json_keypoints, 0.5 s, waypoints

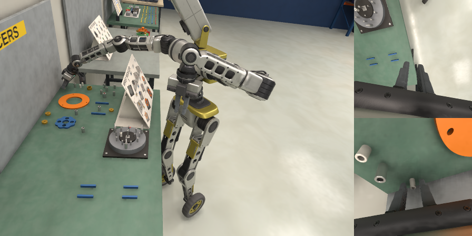R 528 -651 24, 34 -34 -88, 71 70 0, 28. L 422 316 352, 5 3 -100, -47 88 0, 18. Base. Camera 958 834 824, -59 -58 -56, -75 65 12
{"right": {"points": [487.4, -610.3, 129.5, 510.8, -667.6, 24.0, 544.5, -634.1, 24.0]}, "left": {"points": [415.8, 313.2, 471.7, 413.1, 333.2, 351.9, 431.0, 299.8, 351.9]}, "base": [0.0, 0.0, 0.000]}

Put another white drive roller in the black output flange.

{"right": {"points": [487.6, -610.4, 129.2, 520.9, -658.0, 23.8, 535.1, -643.9, 23.8]}, "left": {"points": [415.8, 313.2, 471.7, 413.0, 333.2, 351.9, 430.9, 299.8, 351.9]}, "base": [-0.1, 0.0, 0.000]}
